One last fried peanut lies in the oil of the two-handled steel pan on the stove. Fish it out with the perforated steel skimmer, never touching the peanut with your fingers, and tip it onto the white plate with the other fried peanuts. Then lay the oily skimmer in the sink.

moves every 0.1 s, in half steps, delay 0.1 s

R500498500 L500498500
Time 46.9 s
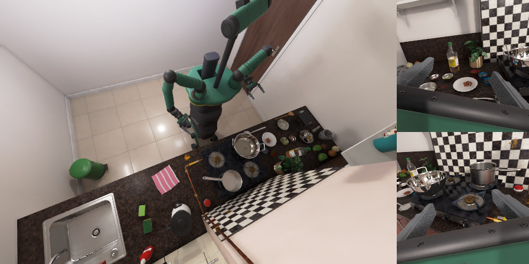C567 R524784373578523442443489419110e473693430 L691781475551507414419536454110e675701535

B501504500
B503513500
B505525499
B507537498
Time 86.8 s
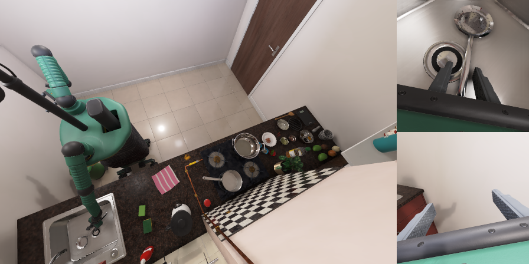C567 R206785407441523422419489558110e264693457 L307905168465577446416501555040e334789249

L504428523501504502500e567410460
L512428528
L520420534
L525406539
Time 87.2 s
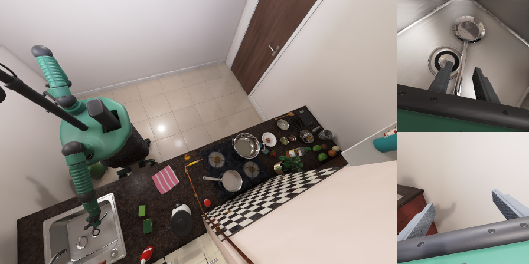C567 R207784407441523423419489558110e264693458 L308892172464577447417500556040e348770240

L529398541500500500500
L532396542
Re500502500 L531398540e533392504
L528398539e533396513
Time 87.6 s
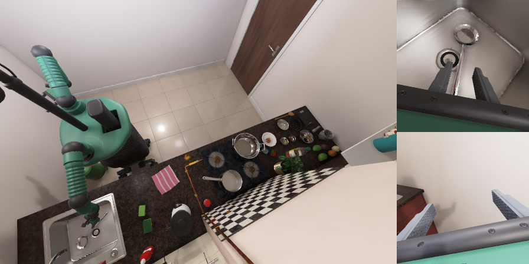C567 R207784407441523423419489558110e264693458 L313875179465577446417501556040e352745235

L527406538e526406517
L522416533e528418523
L516438523e521442520
L511460514
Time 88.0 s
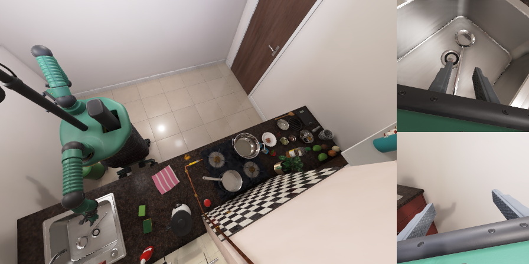C567 R207784407441523423419489558110e264693458 L319853188465577446417501556040e358725239

L506480506
L504492502
hold
hold
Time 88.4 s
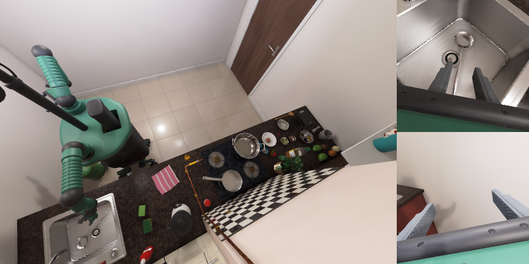C567 R207785407441523423419489558110e264693458 L321848190464577447417500556040e359720240

L500498500
hold
hold
hold
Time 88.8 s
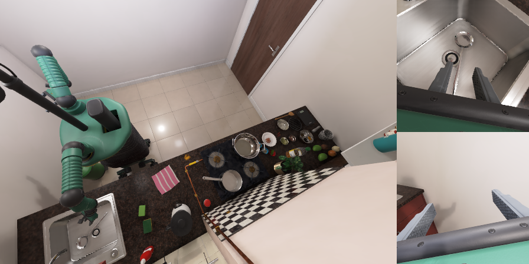C567 R207784407441523423419489558110e264693458 L321848190464577447417500556040e359720241

hold
hold
hold
hold
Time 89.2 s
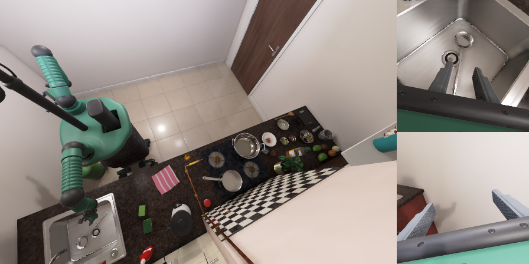C567 R207784407441523423419489558110e264693458 L321848190464577447417500556040e359720241

hold
hold
hold
hold
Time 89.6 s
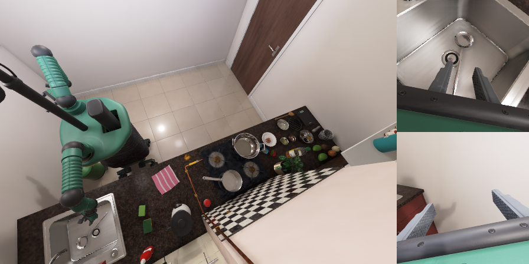C567 R207784407441523423419489558110e264693458 L321848190464577447417500556040e359720241

hold
